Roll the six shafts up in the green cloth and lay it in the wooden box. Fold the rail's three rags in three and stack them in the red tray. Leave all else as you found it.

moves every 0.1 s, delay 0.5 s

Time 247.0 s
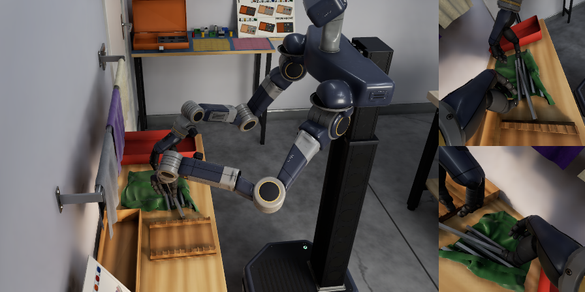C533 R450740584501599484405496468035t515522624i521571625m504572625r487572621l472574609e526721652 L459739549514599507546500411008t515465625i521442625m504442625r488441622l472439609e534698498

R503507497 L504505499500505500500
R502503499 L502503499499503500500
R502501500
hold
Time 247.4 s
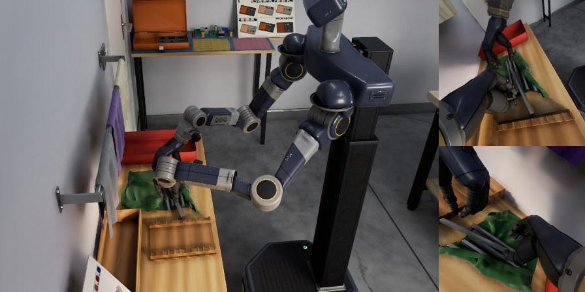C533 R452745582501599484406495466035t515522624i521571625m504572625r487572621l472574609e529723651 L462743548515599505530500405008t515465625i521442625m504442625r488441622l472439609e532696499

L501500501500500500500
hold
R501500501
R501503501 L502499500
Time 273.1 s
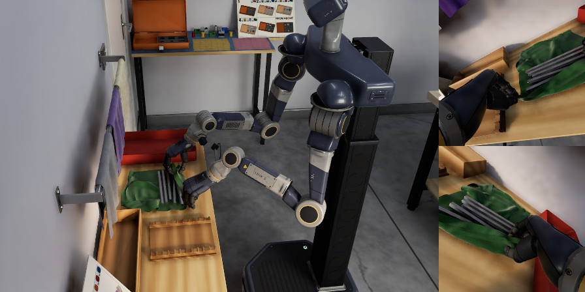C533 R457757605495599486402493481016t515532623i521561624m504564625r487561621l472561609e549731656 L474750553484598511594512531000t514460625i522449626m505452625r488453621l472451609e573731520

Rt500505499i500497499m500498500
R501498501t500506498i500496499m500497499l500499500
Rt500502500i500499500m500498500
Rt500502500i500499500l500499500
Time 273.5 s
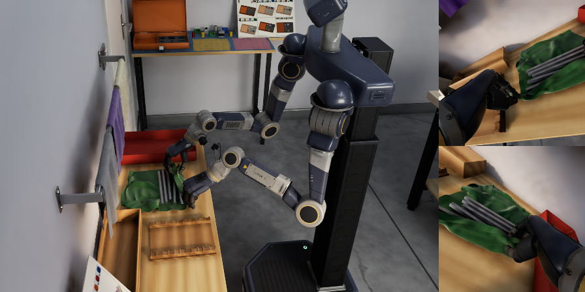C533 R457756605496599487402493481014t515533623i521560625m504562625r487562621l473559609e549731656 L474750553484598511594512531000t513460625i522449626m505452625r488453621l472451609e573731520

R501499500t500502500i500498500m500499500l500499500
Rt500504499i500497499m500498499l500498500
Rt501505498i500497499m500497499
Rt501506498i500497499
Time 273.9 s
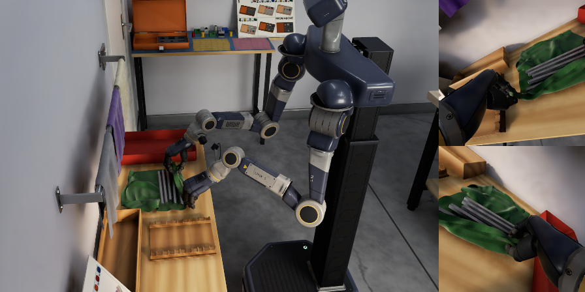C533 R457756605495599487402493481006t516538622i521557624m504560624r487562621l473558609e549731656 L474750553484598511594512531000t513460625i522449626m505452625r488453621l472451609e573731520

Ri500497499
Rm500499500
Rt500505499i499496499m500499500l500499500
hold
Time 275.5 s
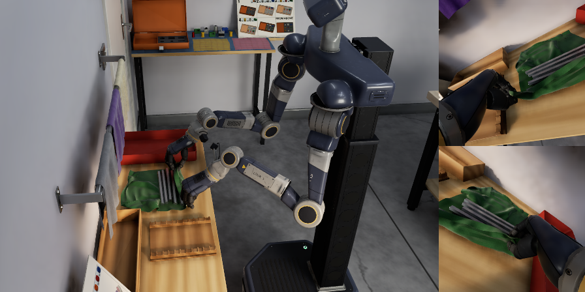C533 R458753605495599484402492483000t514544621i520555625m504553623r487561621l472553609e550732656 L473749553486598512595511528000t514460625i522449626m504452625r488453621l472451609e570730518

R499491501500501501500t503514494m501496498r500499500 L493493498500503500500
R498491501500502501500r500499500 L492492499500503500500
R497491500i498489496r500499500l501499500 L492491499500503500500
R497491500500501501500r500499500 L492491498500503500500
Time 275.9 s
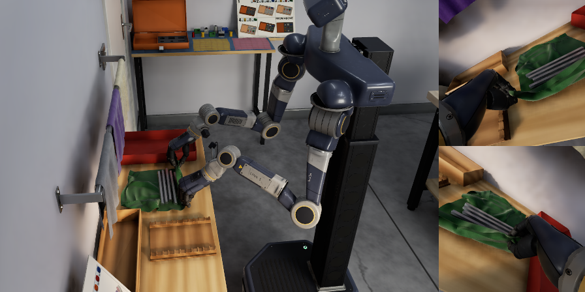C533 R459749606494598483402491484000t514544621i522554625m504553624r487559621l472552609e550732656 L471747552487598513597510523000t514460625i522449626m504452625r488453621l472451609e567728515

R497492501500501501500t503515494m500495498r500499500 L492492499500503501500
R498493501500502500500r500499500 L493493499500502501500
R498493501i499488495r500499500e492496504 L494494499
R498495501r500499500l500499500e494497504 L496495500500501500500
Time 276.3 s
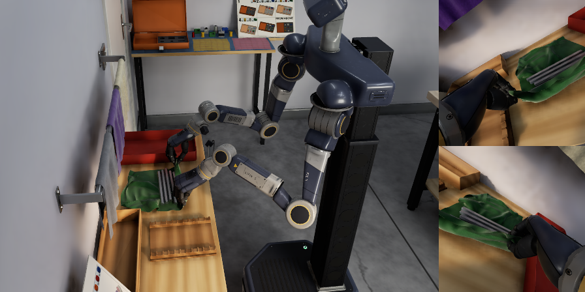C533 R457745606493598483401490486000t515544622i522553625m504553624r487558621l472551609e548731656 L467744551488598514598510519000t514460625i522449626m504452625r488453621l472451609e562725511

R499497501r500499500e497499502 L498496500
Rt503516493r500499500e498500501
Rr500499500
Rr500499500
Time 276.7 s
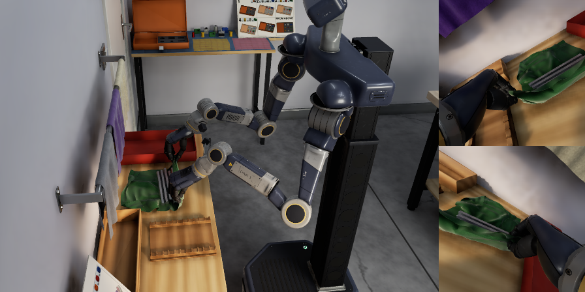C533 R456742606492598483401490488000t514544622i522553625m504553625r487557621l473551609e545730657 L463741551488598514598510516000t514460625i522449626m504452625r488453621l472451609e558723509

Rr500499500
R501499500r500499500
Rr500499500
Rr500499500
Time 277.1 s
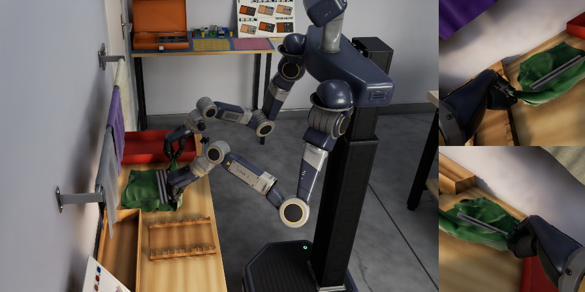C533 R455742606492598483401490488000t515544622i522553625m504553625r487556621l473550609e544730657 L463740551488598514598510515000t514460625i522449626m504452625r488453621l472451609e557722509

Rr500499500
Rr500499500
R500499500500500501500r500499500 L500498500500501500500
R499498501r500498500 L499496499
R498497501500500501500 L497493498500501501500
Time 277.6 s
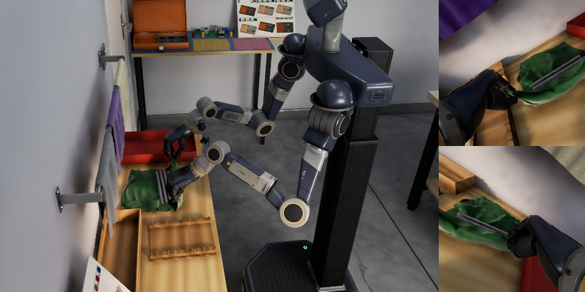C533 R455742606492598483401490488000t515545622i522553625m504553625r487554621l473550609e544729657 L463740551488598514598510515000t514460625i522449626m504452625r488453621l472451609e557722509

R496495502500501502500 L495490498500501502500
R494494502r500498499 L493488498500501502500
R493493501500500502500 L492487497500502502500
R492494501499500503500 L491487497500502503500e491491493
R492494501 L491488498
R492493502500500502500m500495498 L492490498500500502500
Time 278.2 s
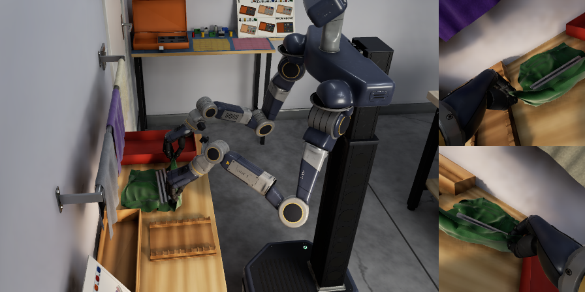C533 R454741607491598483401488488000t515545622i522553625m504553625r487552621l473550609e544729657 L461738550487598514598511514000t514460625i522449626m504452625r488453621l472451609e556721507

R492493501500500502500 L491491498499500502500
R491494501500500502500 L490492498499500502500
R489494500500500502500m501495498 L489492498500500502500
R489493500500500502500 L488492498500500502500
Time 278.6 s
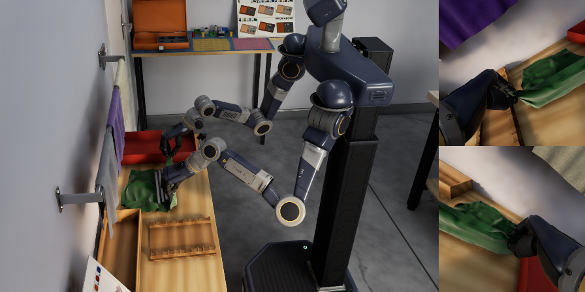C533 R450739607487598482402485489000t515545622i522553625m504553625r487551620l473550609e541728658 L457733549484598514598514511000t514460625i522449626m504452625r488453621l472451609e552718505

R489493500500500502500 L488493499500500502500
R490494500499500502500 L489494499500500502500
R491495501499500502500 L491494499500500502500
R493495501 L493495499
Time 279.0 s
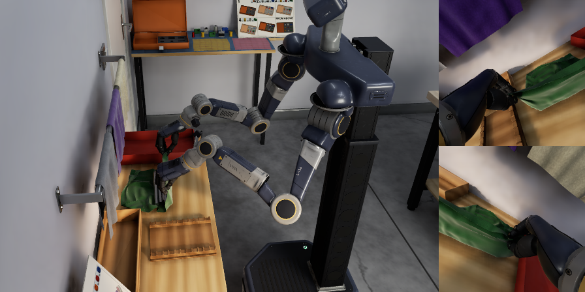C533 R446736607485597482402483489000t515545622i522553625m504552625r487550620l473550609e537726658 L452730548482597514598517511000t514460625i522449626m504452625r488453621l472451609e548715504

R495496500500500501500 L495496499500500501500
hold
hold
R501499501 L501499500
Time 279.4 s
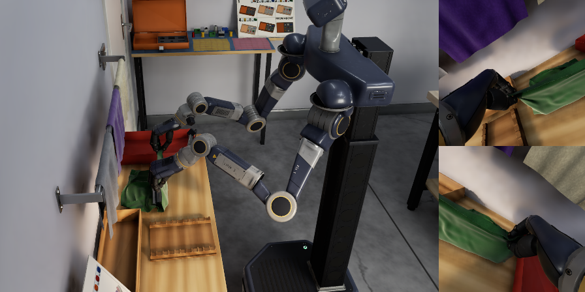C533 R441734607482597482403480489000t515544622i522553625m504552625r487550620l473550609e534725658 L447727547479597514598519511000t514460625i522449626m504452625r488453621l472451609e545713504

hold
hold
hold
hold
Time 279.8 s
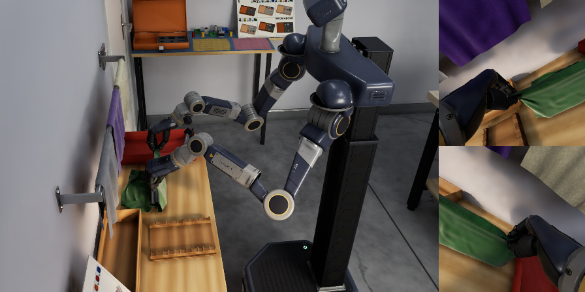C533 R438733607481597482403479489000t515544622i522553625m504552625r487550620l473550609e533724658 L445726547478597514597520511000t514460625i522449626m504452625r488453621l472451609e544712504

R501499500
R500499500 L500500500
R497501500 L497502500
R493503499 L492503499
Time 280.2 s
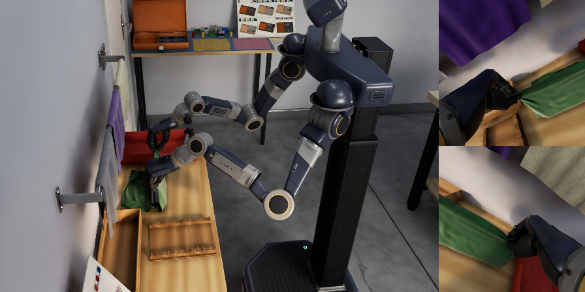C533 R438733607481596482403479489000t515544622i522553625m504552625r487550620l473550609e533724658 L445726547478597514597520511000t514460625i522449626m504452625r488453621l472451609e544712504

R488505499 L485506499
R484506499 L480508498e488492501
R482507499 L479509498e487491502
R484507498 L480509499t503484495i498511496e488492504
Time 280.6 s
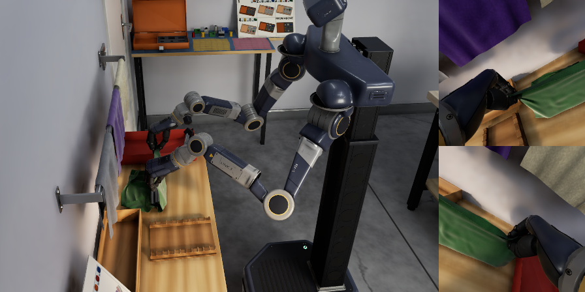C533 R438733607481596482403479489000t515544622i522553625m504552625r487550620l473550609e532724658 L444726547478597514597520511000t514460625i522449626m504452625r488453621l472451609e543712504

R488505498 L485506499t503482493i498512495m500503498
R493503499 L491503499t503480492i498513495
R500499501 L500500500t503482493i498512495
R507497501500500500500 L508497501500500500500t503487496i498508497m500501499
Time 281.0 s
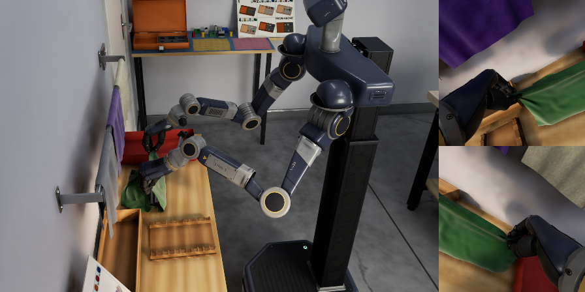C533 R432736606482597482403479489000t515544622i522553625m504552625r487550620l473550609e528721658 L437729546479597514597520511000t514460625i522449626m504452625r488453621l472451609e539709505

R513496502500500499500 L516495501500500499500m500502499
R518495502500500498500 L521493502
R521494502501500498500 L524493502500500498500
R522495502501500498500e508504504 L526494502500500497500
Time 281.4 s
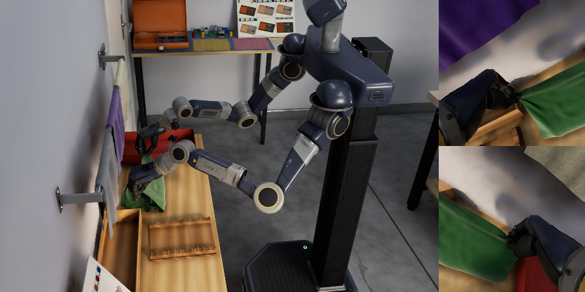C533 R427738605482597482403479489000t515544622i522553625m504552625r487550620l473550609e526720657 L431732545479597513597520511000t512458624i523451625m504452625r488453621l472451609e536708506

R522496502500500498500 L527495502t504487496i498508497
R522497503500500497500 L526497503500500498500t504485494i498510496m501504498e511505496
R521499502i498487495 L525499503500500497500t505483493i498511495
R520502502500500498500 L525502502t505481492i498512495m501505498
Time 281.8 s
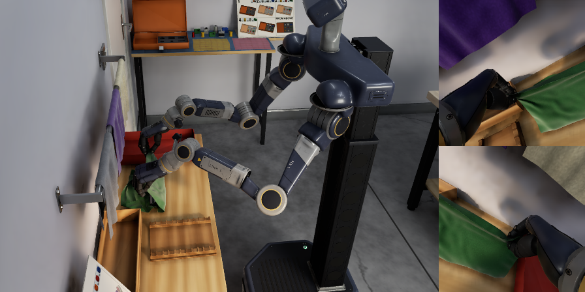C533 R433736606483597482402481489000t515544622i522553625m504552625r487550620l473550609e529722658 L438730546479597514598519511000t512458624i522451625m504451625r488453621l472451609e540711505

R521504502500500498500 L526505503500500498500t504488496i499509497m500504499
R522505502500500498500l500499500 L528507503500500497500t504489497i500509497m500503499
R522507502500500498500i497488495m500495497 L528509503
R522509503501500498500 L527510503501500498500e520512503
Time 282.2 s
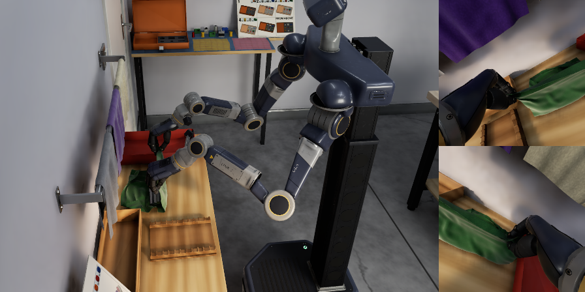C533 R441735607486597482402484489000t515544622i522553625m504552625r487550620l473550609e533724659 L448729547482597514598516511000t512457624i521451625m504450625r488453621l472451609e545713504

R521509502501500498500 L526511503t503486495i499510496m500504498
R519510502 L524512502500500498500t503487495i499509496
R518511502500500499500 L523514503t503489496i498508497m501503498
R519512502500499498500 L522516503
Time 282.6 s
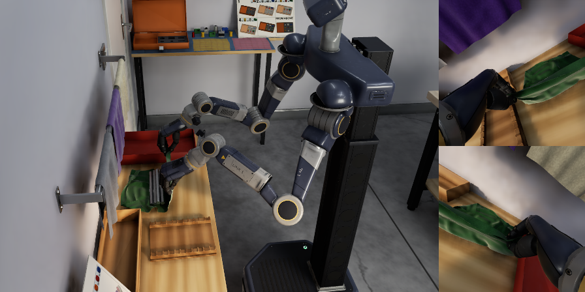C533 R451737608489598482402487489000t515544622i523552626m504552625r487550620l473549609e542728658 L461731548486598514599513511000t513458625i521450625m504451626r488453621l472451609e555719505

R518513502 L522519502500501499500
R517514502 L520520502i499508497e529511518
R514514501 L517519502500500498500
R512514501500500499500 L515518502
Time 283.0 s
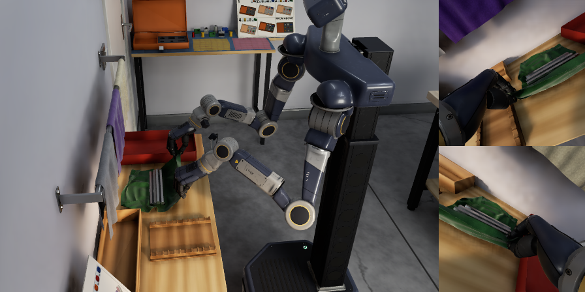C533 R460741609491598483401489489000t514544622i521553626m504552625r487550620l473549609e551732656 L471736550488598515599510512000t513456624i523451625m503451626r488453621l472451609e565725509

R510513501 L512516502t504487496i499508497m500504498
R508511501 L509514501t504489496
R507510501500501499500 L508513501499500499500t504487496
R506510501 L507512500t503489496
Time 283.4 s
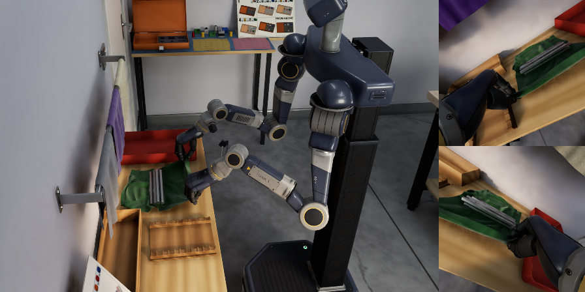C533 R467747610493598483401490488000t514544622i521553626m504552625r487550620l473549609e559734654 L479744551489598515599510511000t512457624i521451625m504450626r488453621l472451609e575730516

R505510501 L506510500500500499500t503486495i498509496
R504508501 L506509500t503489496i498508497
R504505500 L505507500
R503503500501500499500 L503504500
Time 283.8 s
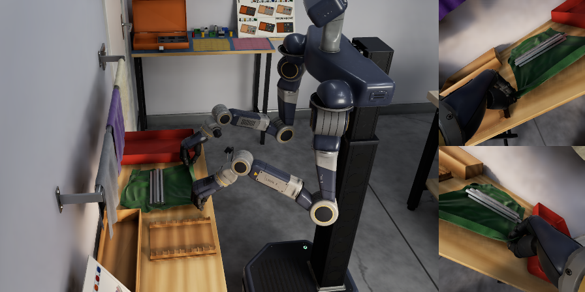C533 R471753610494598483401492488000t514544622i521553626m504552625r487550620l473549609e567735650 L484752552490598515599508511000t513457624i522451625m504450625r488453621l472451609e585733526

hold
R501500500500500500500 L502500500
hold
hold
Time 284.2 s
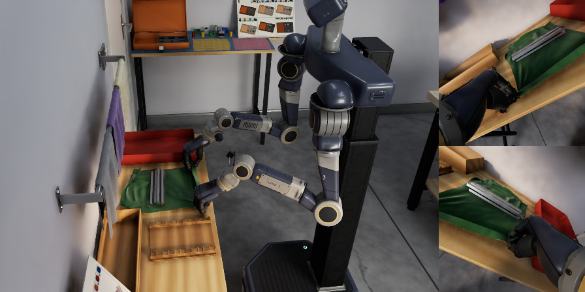C533 R472757611494598483401492489000t514544622i521553626m504552625r487550620l473549609e570735649 L486756552491599515599507511000t513456624i522450625m504450626r488453621l472451609e587732523

hold
hold
Rt502509496i499493497m500500499r500504501l499505501 Lt503495498i499502499m500499499r499495501l499496501
Rt501493501i500507500m500510501r500509501l498511501 Lt502508500i499490501m500490501r499485501l498487501
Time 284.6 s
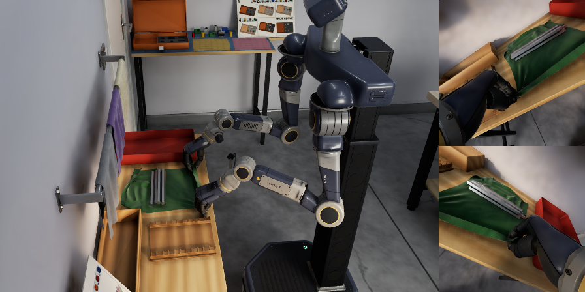C533 R473758611495598483401493489000t514544622i521553626m504552625r487550620l473549609e571735649 L487757552492599515599507511000t513457624i522451625m504450625r488453621l472451609e588731521

Rt501481502i500515500m500517500r500519501l500521500 L501500500t503516501i500481501m500481500r500480501l500477500
Rt501478502i499514500m500515500r500515501 Lt503519500i500479500r500482500l501481499
Ri500512500m500509500r500510500 Lm500490500r501490499l502486499
Rt500494501i500505500l501505500 Lt500506500m500496500l502493499
Rl500503500 Li500498500l500499500
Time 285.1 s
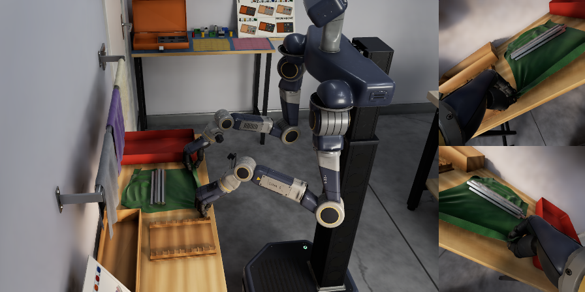C533 R473758611495598483401493489000t514544622i521553626m504553625r487553621l472552610e571735649 L487757552492599515599507511000t512458624i521451625m504449625r487450622l472449610e588731521

Lr500499500
Rt500501500 Ll499502500
hold
hold
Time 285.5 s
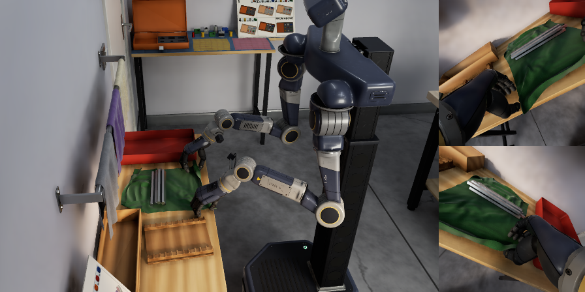C533 R473758611495598483401493489032t515523624i521570625m504570625r487570621l472571609e571735649 L487757552492599515599507511032t515477624i521430625m504430626r488430622l473425609e588731521

L501499500
R501497501500499500500 L501497500
R501494501500498500500 L501494501
R500489500500497500500 L500489501
R500486500500496500500 L500486501
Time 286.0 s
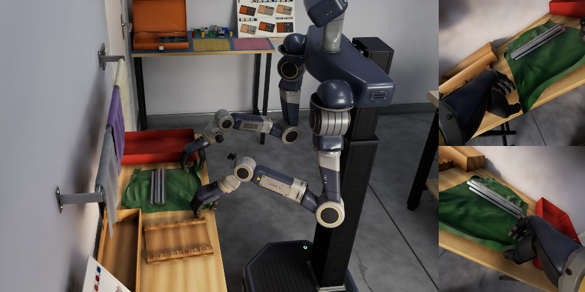C533 R473758611495598483401493489032t515523625i521570626m504570625r487570621l472573609e571735649 L487757552492599515599507511033t515477625i521429626m504430625r488429621l472427609e588731521

R500485500500495500500 L500485502
R500485500500495500500 L500485501e496503517
R500488500500496500500 L501488501e496502513
R500491501500497500500 L502492500e497501506
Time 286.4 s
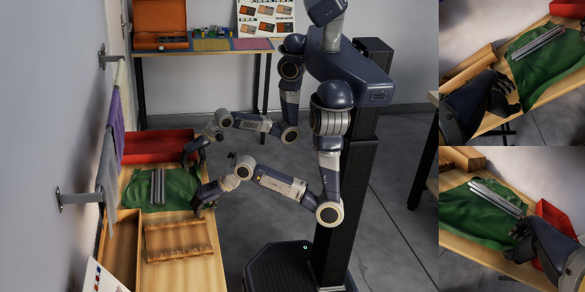C533 R473755611495599483401493486032t515523625i521570626m504570625r487570621l472573609e569735650 L487755552492599515599507511033t515477625i521429626m504430625r488429621l472427609e587732523

L501495500e498501502
R501498500
hold
hold
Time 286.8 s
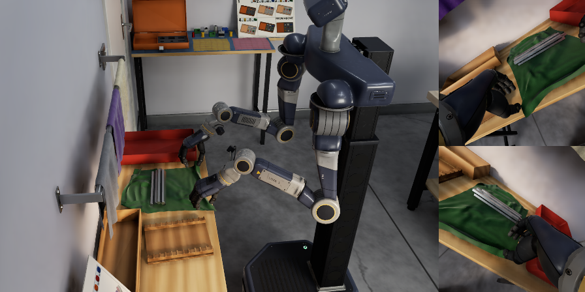C533 R473749611497599483402493479032t515523625i521570626m504570625r487570621l472573609e565734651 L486749552492599515599507511033t515477625i521429626m504429625r488429621l472427609e585733529

R498499501500498500500t500505500i500496500m500497500r500497500l500497500 L500499501t500502500i500498500m500498500r500497500l500498500
R495498501500496500500t500506500i500495500m500495500r500496500l500495500 L497498502t500504500i500497500m500496500r500496500l500496500
R491498502501493499500t500506500i500494500r500496500l500495500 L494497503i500497500
R488498503502490499500t500505500i500494500m500495500r500496500l500495500 L490495504500500499500
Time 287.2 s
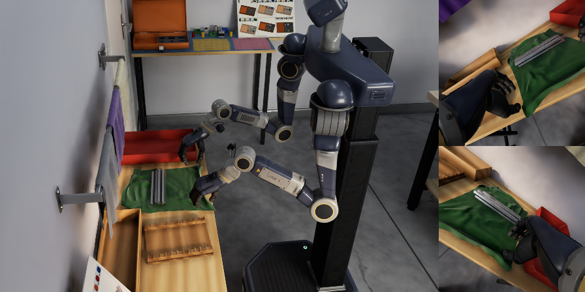C533 R473748611497599483403493478032t515523625i521570626m504570625r487570621l472573609e564734652 L486747552492599515599507511033t515477625i521429626m504429625r488429621l472427609e585733529

R484497504502487499500t500505500i500494500m500495500r500496500l500494500e471493517 L486493506
R482497504502484498500t500505500i500494500m500495500r500496500l500494500 L484492507
R481496505503483498500t500505500i500495500m500495500r500496500l501494500 L483493507
R482496504503483499500t500504500m500495500r500496500 L483493507
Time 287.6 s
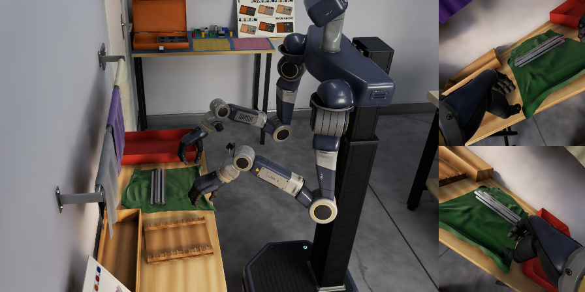C533 R471748611498599483404494474023t515528625i521566626m504567625r487567621l472569609e562734653 L485747553492599515599507511038t515480625i521427626m504427625r488426622l472424609e583733528

R482496504503483499500t500504499i500497499m500499500r500495500 L483493507
R482496504503483498500t500508497i500495498m500498499l500499500 L482493506
R483497504503484499500t499500500i499500500m500499500 L481494506501500500500
R484498503503485499500i500502501 L481496506
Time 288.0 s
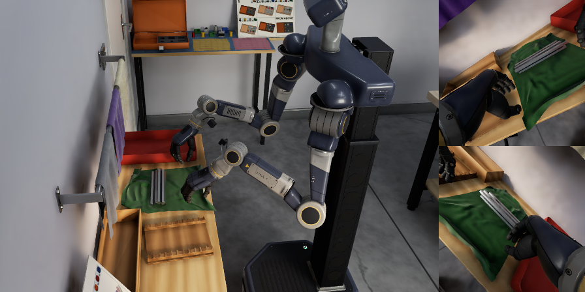C533 R462747613505599488413498451009t515535625i521558626m504560625r487562621l472561609e546730661 L478744556493599515599505511040t515481625i521426626m504426626r488425622l472423609e569729516

R486498503502485500500t500497501 L481497505500500500500
R487498503502485500500 L481498504
R488500503503486500500 L480499504
R489502504504486500500 L478500504
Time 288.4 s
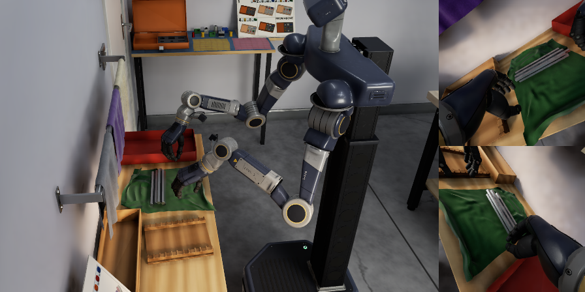C533 R454746615509599495428503430000t515541623i521554625m504557625r487557621l473559609e533722665 L469742558493599515599505511040t515481625i521426626m504426626r488425622l472423609e558724512

R490503503504486501500 L476500503
R490504503503486501500 L475500503e479486500
R491505503503487500500 L475501503
R492505503503488500500 L474501502
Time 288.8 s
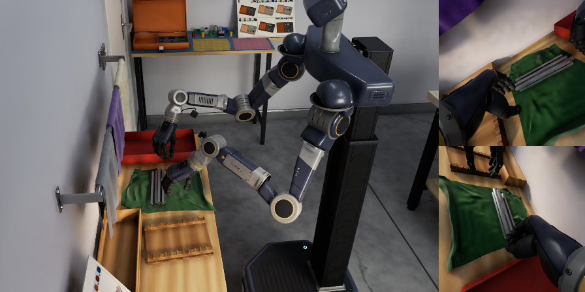C533 R448745616510599501446507416004t515538624i521556626m504557625r487557621l473559609e523715666 L460741560494599515599505511040t515481625i521426626m504426626r488425622l472423609e549720512

R493505502503489501500 L473501502
R494506501503490501500 L474501502
R497507501502492500500 L476501502
R498507501501495500500 L477501502
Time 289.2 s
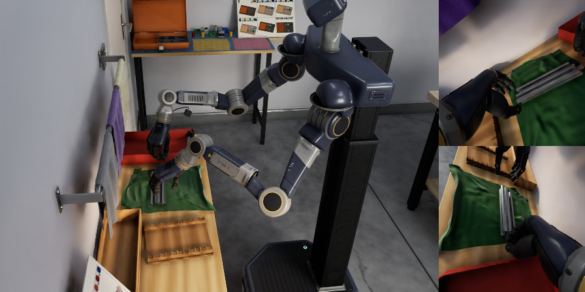C533 R443748618509599508465511407004t515538624i521556626m504557625r487557621l473559609e515708665 L449742562494599515599504511040t515481625i521426626m504426626r488425622l472423609e540714512

R499509500501496500500 L479501501
R500511500501497500500 L481500501
R501511499501497500500 L485500501
R501511499 L488500501
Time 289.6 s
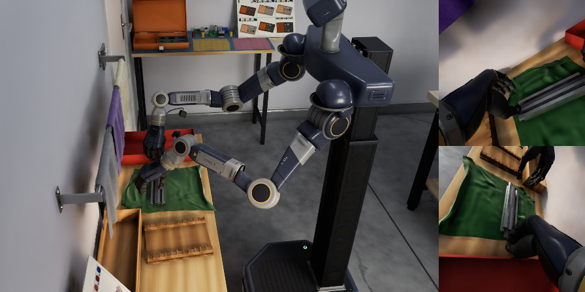C533 R440751619507599514479515403004t515538624i521556626m504557625r487557621l473559609e511704662 L437743562494599515599504511040t515481625i521426626m504426626r488425622l472423609e532709515

R501508499501499501500 L492500500
R501506499 L496499500
R501502498
R502500496 L501499500
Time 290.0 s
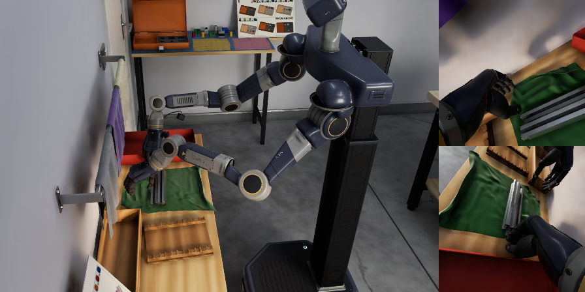C533 R439755619506599515484516403004t515538624i521556626m504557625r487557621l473559609e510703660 L428743563494599515599504511040t515481625i521426626m504426626r488425622l472423609e526705519

R502500493500499500500i500501500
R502500492 L501500500
R502499491i500502500
R503499492
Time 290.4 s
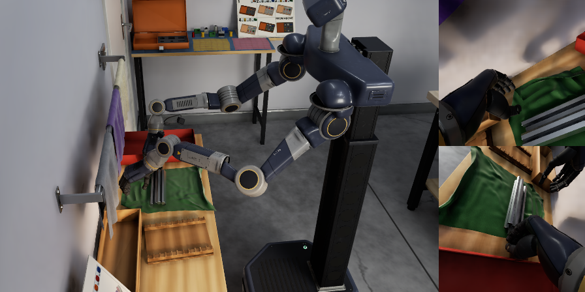C533 R439758618506599516485517403003t515538624i521555625m504557625r487557621l473559609e510703660 L425743563494599515599505511040t515481625i521426626m504426626r488425622l472423609e524703520

R503499494
R502499495i500502501
hold
hold
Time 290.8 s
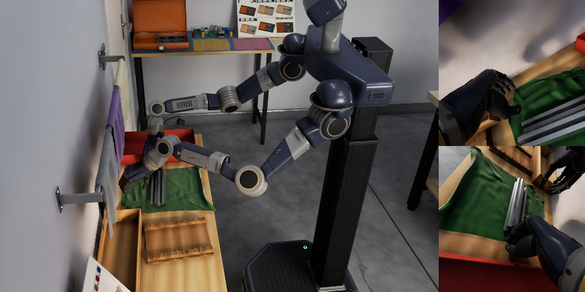C533 R439758615506599516486517402003t515538624i521555625m504556625r487557621l473559609e509703658 L425743563493599515599505511040t515481625i521426626m504426626r488425622l472423609e524703521

Ri500502501
hold
hold
hold
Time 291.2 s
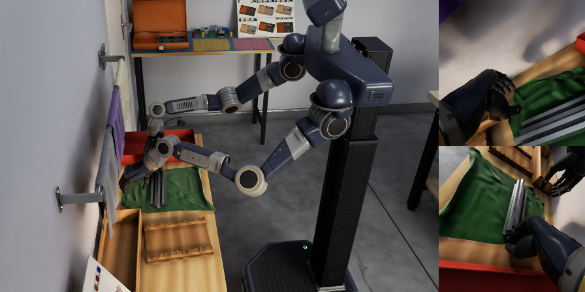C533 R440758613506599516486517402003t515538624i521556625m504556625r487557621l473559609e509704657 L425743563493599515599505511040t515481625i521426626m504426626r488425622l472423609e524703521

hold
hold
hold
hold
R501498503499501500500 L505499497
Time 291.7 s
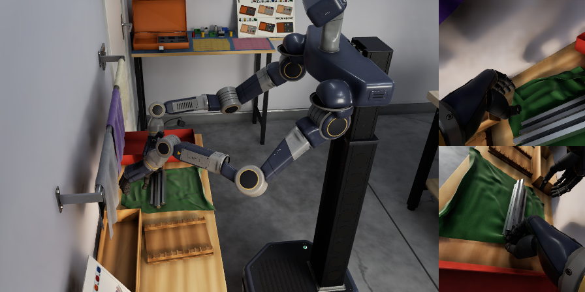C533 R440758613506599516486517402004t515538624i521556626m504556625r487557621l473559609e509704657 L425743563493599515599505511040t515481625i521426626m504426626r488425622l472423609e524703521

R500496506i501501500 L510499493499500500500e505502491
R500493508498501500500i500500499 L517500488497500500500
R500491507497502501500 L522501484497500500500
R500489505497503501500i500499500e500498507 L525501482497500499500
R499488501497505500500 L527501482496500499500
R498486500497508500500 L526501485496500499500
